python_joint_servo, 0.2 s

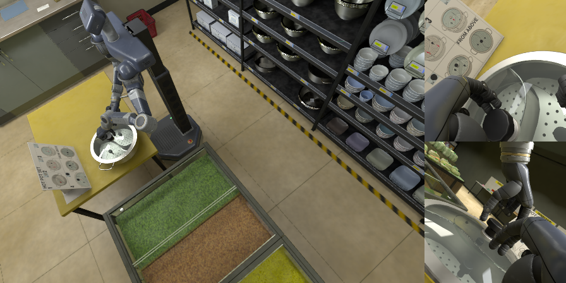R joints -85 -24 22 115 -33 -26 44, 322 91 906, 40 43 -81, 56 59 59, 51, tips 15 15 124, 24 81 125, 6 81 126, -10 40 66, -21 39 59. L joints 70 82 -111 121 49 -45 39, 409 182 933, -1 0 -100, -89 46 1, 53, tips 15 -13 124, 24 -81 125, 6 -81 125, -10 -40 66, -21 -39 59. Torso joints 621. Base. Camera 159 1300 2163, -18 -45 -88, -80 59 -13
right.servo_j([-1.482, -0.414, 0.391, 2.001, -0.578, -0.461, 0.774])
right.gripper.move(0.051)
right.move_thumb(0.015, 0.015, 0.124)
right.move_index(0.024, 0.081, 0.125)
right.move_middle(0.006, 0.081, 0.126)
right.move_ring(-0.010, 0.040, 0.066)
right.move_little(-0.021, 0.039, 0.059)
left.servo_j([1.229, 1.430, -1.945, 2.117, 0.855, -0.788, 0.683])
left.gripper.move(0.053)
left.move_thumb(0.015, -0.013, 0.124)
left.move_index(0.024, -0.081, 0.125)
left.move_middle(0.006, -0.081, 0.125)
left.move_ring(-0.010, -0.040, 0.066)
left.move_little(-0.021, -0.039, 0.059)
torso.move(0.621)
base.move(0.000, 0.000, 0.000)

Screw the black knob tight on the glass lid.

right.servo_j([-1.475, -0.413, 0.388, 1.986, -0.590, -0.452, 0.782])
right.gripper.move(0.065)
right.move_thumb(0.014, 0.000, 0.124)
right.move_middle(0.006, 0.081, 0.125)
right.move_ring(-0.010, 0.040, 0.065)
right.move_little(-0.021, 0.040, 0.059)
left.servo_j([1.155, 1.238, -1.883, 2.185, 0.540, -1.217, 1.152])
left.move_little(-0.021, -0.040, 0.060)
torso.move(0.619)
